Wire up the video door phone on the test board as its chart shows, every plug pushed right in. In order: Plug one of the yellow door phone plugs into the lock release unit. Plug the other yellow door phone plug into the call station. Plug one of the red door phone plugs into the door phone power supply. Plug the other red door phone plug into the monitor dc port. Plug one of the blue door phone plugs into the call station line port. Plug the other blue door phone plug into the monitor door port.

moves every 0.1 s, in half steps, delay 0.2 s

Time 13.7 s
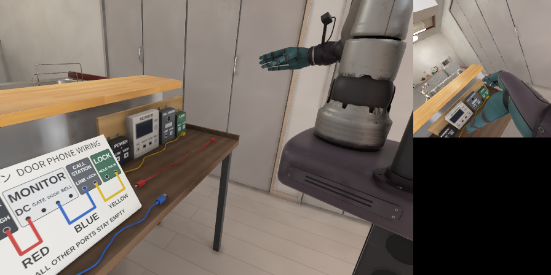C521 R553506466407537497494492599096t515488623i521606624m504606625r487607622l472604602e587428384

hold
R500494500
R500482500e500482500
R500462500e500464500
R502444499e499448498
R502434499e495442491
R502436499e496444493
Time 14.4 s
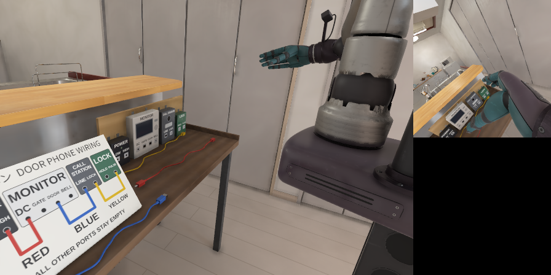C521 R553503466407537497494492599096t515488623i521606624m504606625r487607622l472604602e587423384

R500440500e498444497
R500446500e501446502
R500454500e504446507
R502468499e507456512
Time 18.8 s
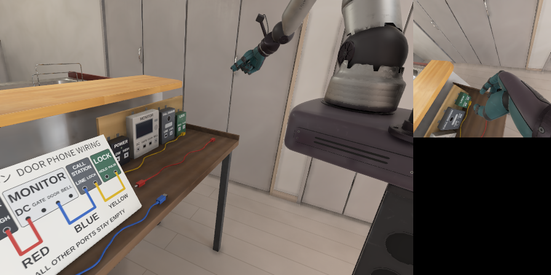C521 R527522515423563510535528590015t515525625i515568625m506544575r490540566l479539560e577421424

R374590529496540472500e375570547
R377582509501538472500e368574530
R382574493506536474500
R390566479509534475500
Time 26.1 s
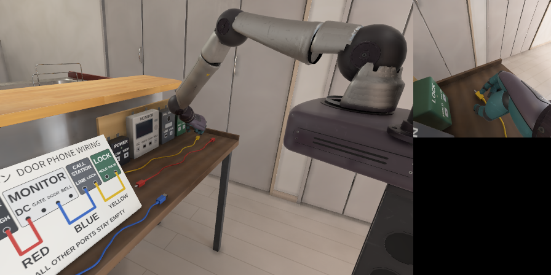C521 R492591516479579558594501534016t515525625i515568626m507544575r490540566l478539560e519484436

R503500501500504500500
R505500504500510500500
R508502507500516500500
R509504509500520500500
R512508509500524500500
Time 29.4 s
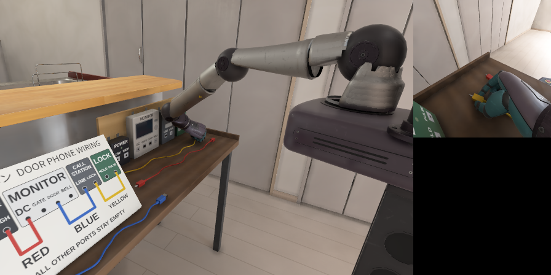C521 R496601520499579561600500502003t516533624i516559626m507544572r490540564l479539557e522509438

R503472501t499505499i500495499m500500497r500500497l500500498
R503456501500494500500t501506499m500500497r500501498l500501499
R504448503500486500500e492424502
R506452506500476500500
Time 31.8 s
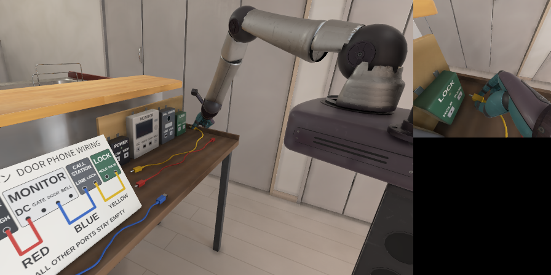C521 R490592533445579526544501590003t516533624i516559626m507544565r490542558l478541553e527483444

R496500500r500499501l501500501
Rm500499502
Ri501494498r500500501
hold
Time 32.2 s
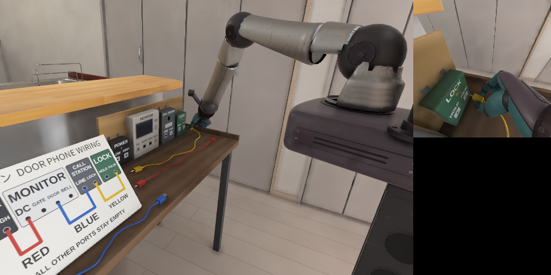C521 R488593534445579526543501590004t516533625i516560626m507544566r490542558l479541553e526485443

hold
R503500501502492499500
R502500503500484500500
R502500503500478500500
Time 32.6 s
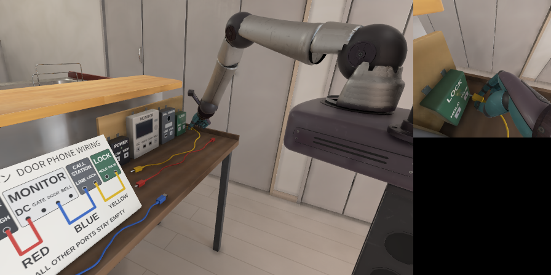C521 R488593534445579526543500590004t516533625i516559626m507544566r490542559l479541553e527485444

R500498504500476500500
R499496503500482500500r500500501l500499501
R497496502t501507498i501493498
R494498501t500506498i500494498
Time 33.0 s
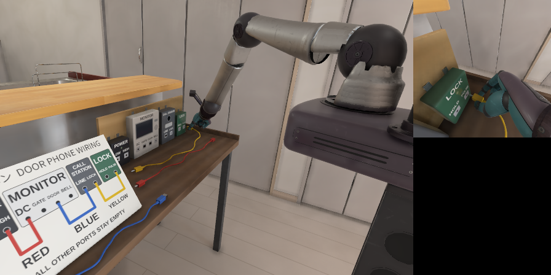C521 R488594535443580520533500594004t516533625i516559626m507544566r490542559l479541553e536484451

R494500501
R497500502
R497498502
hold
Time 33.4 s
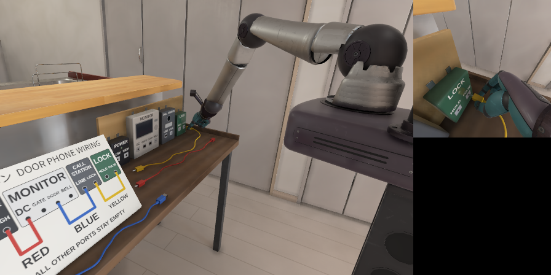C521 R487594535442580518530500595004t516533624i516559626m507544566r490542560l478540554e536484451

hold
hold
hold
hold
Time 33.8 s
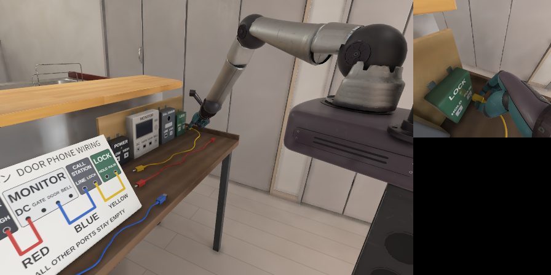C521 R486594535442580518530500595004t516533624i516559625m507544566r490542560l478540554e536485451

R497498499t502510497i502491497
R496496500t502515495i502486495m500500499r500500499l500501499
R493496499m500501498r500501498l500501498
R490496499t502514496r500501497
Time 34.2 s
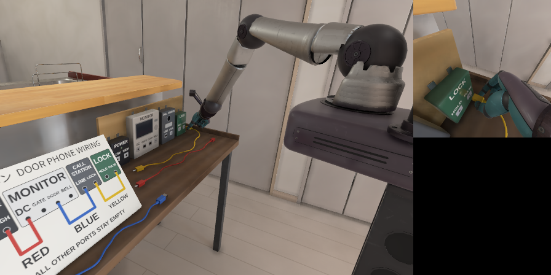C521 R486593535442580518530500595003t516534624i516559625m507544566r490542559l478540554e536485451

R490498499t503517495i503483494m500501498l500501498
R488498500t503520493i504480492
R488498500t503523491i504477490
R486498499t503525490i504474488r499501499
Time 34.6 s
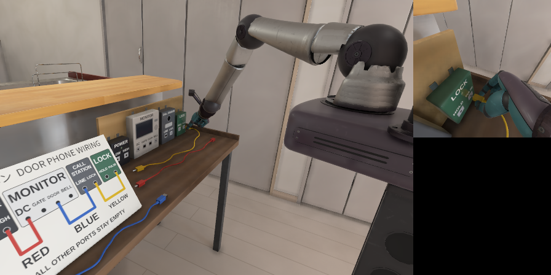C521 R485593536442580518530500595003t516534624i516559625m507545564r490543557l478542552e535485450

R485498497t504527488i503471485m500500499
R483496498t504529487i503469484
R481498499t505529487i505470485
R481498499
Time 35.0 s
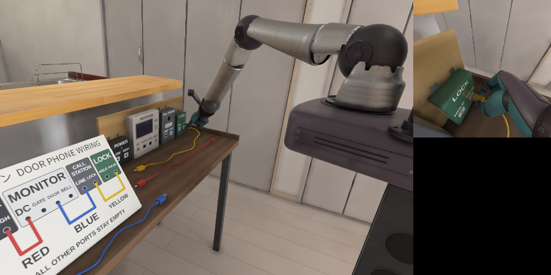C521 R484593536443580518531500595002t515535624i516559625m507545563r490543556l478542551e533486449

R480498497
R478498498
R477498499
R476498497
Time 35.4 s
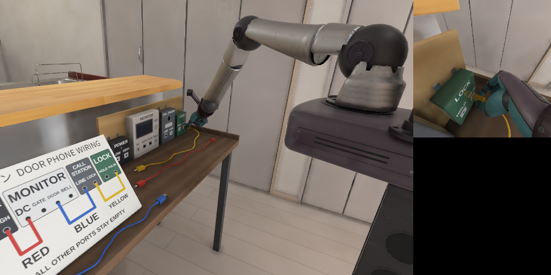C521 R484593536443580518531500595002t515535624i516559625m507545563r489543556l478542551e532486448

hold
R482496496
R482496496
hold
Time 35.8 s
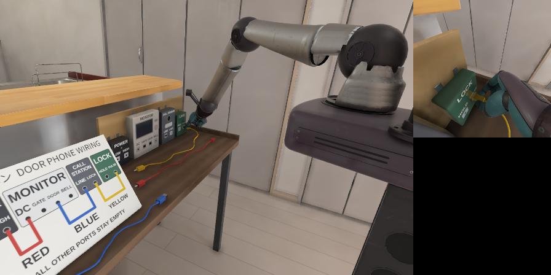C521 R483593536443580519531500595002t515535624i516559625m507545563r489543556l478542551e531487447

hold
R489498497
R496498497t507528487
R503498498
R506498499
R506498499
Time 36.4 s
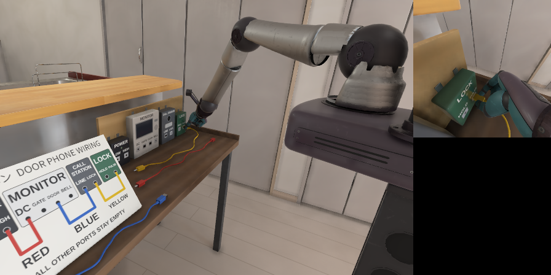C521 R483594536443580519531500595002t515535624i516559625m507545563r489543556l478542551e532487448

R503498498
hold
Rt503521492i504477490
Rt502513496i502485495r500500499l500500499
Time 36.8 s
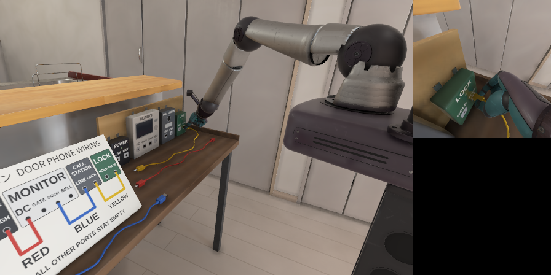C521 R483594536442580518530500595002t517535624i516559625m507545563r489543556l478542551e533486449

Rt502512496
Rt501507498i500492497
Rt500501500i501500500r500500501l500500501
Rt500499500i501502500r500500501
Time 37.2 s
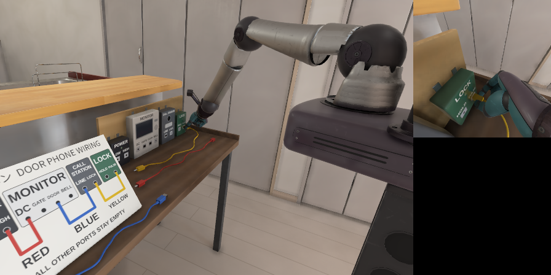C521 R483594536442580518530500595004t517534624i516560626m507545563r490543555l478542550e534486449

Rt500497500i500504500
Rt500494499i500506499m500500502r500499502l501499502
Rt499494500i499505500m500497504r500498504l501499503
Rt498496500i499503500m499499506l501498505
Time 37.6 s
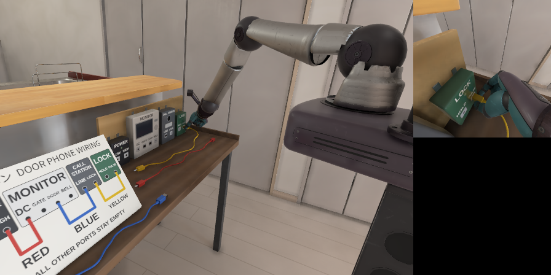C521 R484594536442580518530500595009t517531624i516564625m507545563r490543557l477542552e534486450

Rm499500506r500497504l500499503
R503492498t499500500m500500503r500498504l500500503
R507478496m500500502l500500502
R507460487500496500500m500500502r500500502
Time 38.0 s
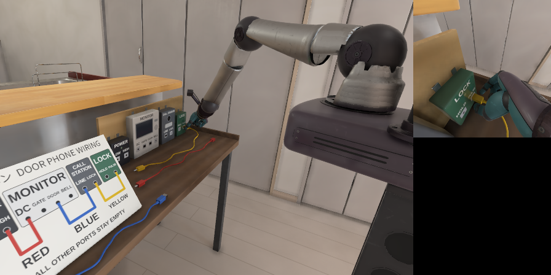C521 R484593536442580518530500595014t515527624i515567626m506544570r490539562l478540556e534486450

R505448472500492500500m500500502r500500502l501500501
R495452446500482500500m500500502l501500501
R483468416500470500500m500500502r500501501
R469484391500460500500m500500502r500501501l500499501
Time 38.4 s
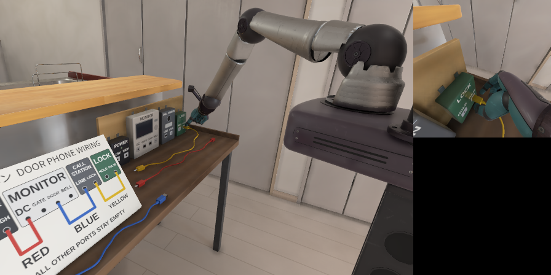C521 R484587533442580516527500596013t515527624i515567626m506543572r490539565l478540558e537478450

R461492380500454500500m500500502
R455496374500452500500
R454498372500450500500l501500501
R456498371501450502500e536494515
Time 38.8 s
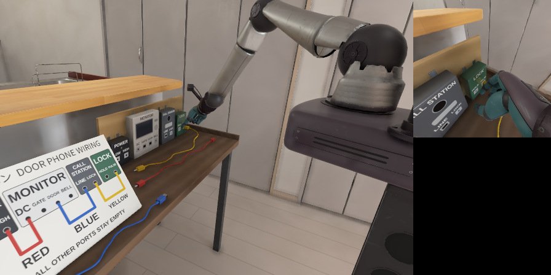C521 R479585514440580502504500600013t515527624i515567626m506543574r490540566l478539559e547471454

R457498373501452502500e529496511
R456500371498452501500
R457500373498452501500
R457500373500452500500
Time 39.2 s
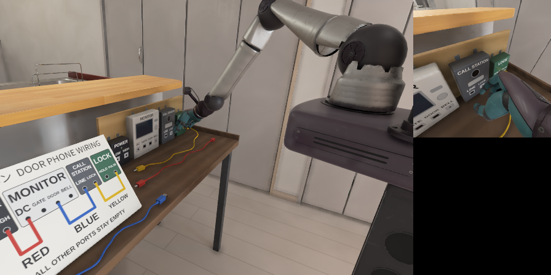C521 R471585492442580486477499597013t515527624i515567625m506543574r490540566l479539560e551470455

R457500373500452500500
R456500371500452500500
R456502371500452500500
R458502375500452500500
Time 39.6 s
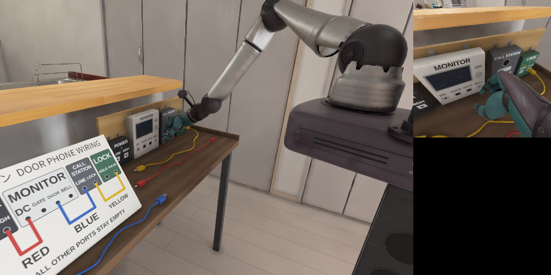C521 R463585468449580469448500586013t515527624i515567625m506543574r490540566l479539560e553471456

R459504381500456500500
R462510395500462500500
R468518413500470500500
R473526435500478500500
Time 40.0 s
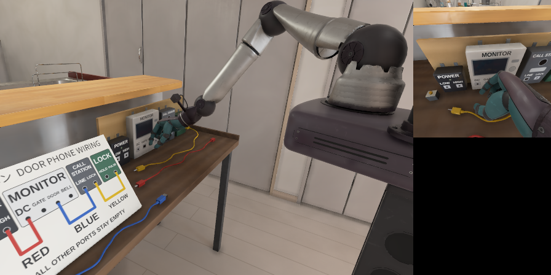C521 R457586451457581459431500572013t515527624i515567625m506543574r490540566l479539560e551475457

R483530457
R489524476
R496514489
hold
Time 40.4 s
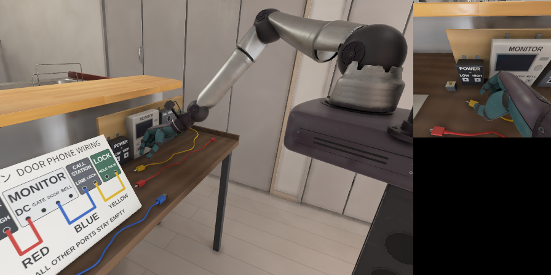C521 R453591442461581455424500565013t515527624i515567625m506543574r490540566l479539560e548480457

hold
hold
R498508497t500498500i500501500
R494518494498498501500
R491532491
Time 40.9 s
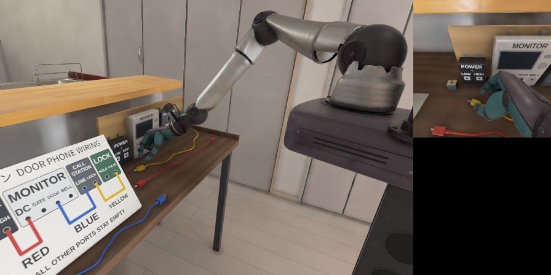C521 R453592441461581455424500565014t515527624i515567625m506543574r490540566l479539560e547481457

R489538492
R493538495
R497532495
R502522499
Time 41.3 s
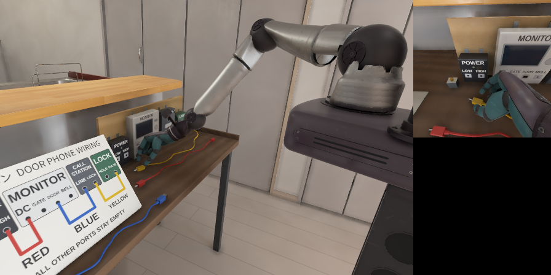C521 R451598440462580454423500564016t515525624i515568626m506543574r490540566l479539560e546488457

R502514499
hold
hold
hold
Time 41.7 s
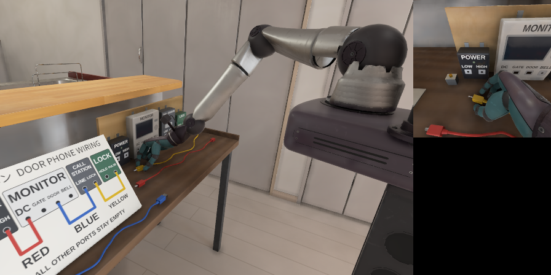C521 R451601440461580454424500564016t515525624i515568626m506543574r490540566l479539560e546491457

Rt500505500i500495500
hold
Rt500505500i500494500
Rt499505500i500494500
Ri500494500
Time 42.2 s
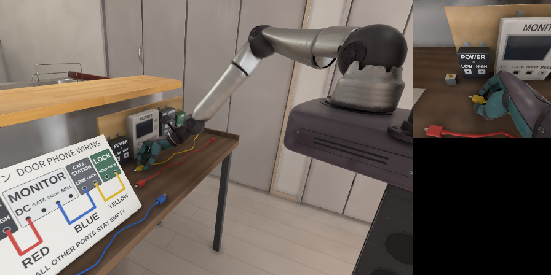C521 R451601440461580454424500564009t516529624i515563626m506543574r490540566l479539560e546491457

Rt500504500i501494500
Rt499501500i500498500
Rt500505498i501494498l500500499
Rt500510497i501490496m500500497r500500497l500500497
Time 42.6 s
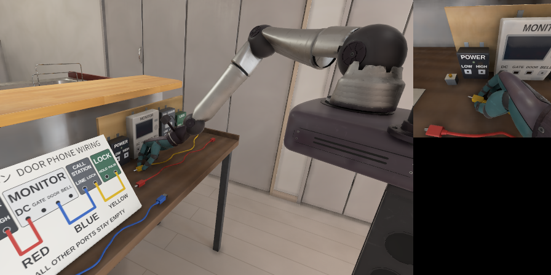C521 R451601440461580454424500564005t516531625i516559626m506543574r490540566l479539560e546491457

Rt500507498i501493498
R502496499t500506499i501496499m500500497r500500497
R502488499m500500497r500500497l500500498
R503474501i501495498m500500497l500500498
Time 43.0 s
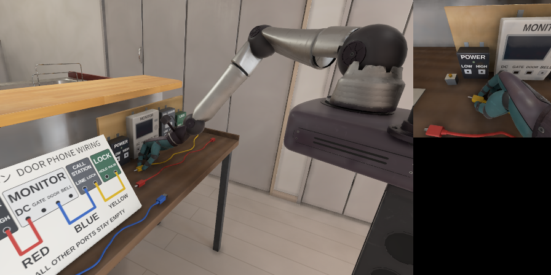C521 R451601440461580454424500564004t516532624i516558626m507543571r490540563l479540557e546491457

R506456506500504500500m500500497r500501498l500501498
R510442513500508500500
R519440531500518500500
R531448547500530500500
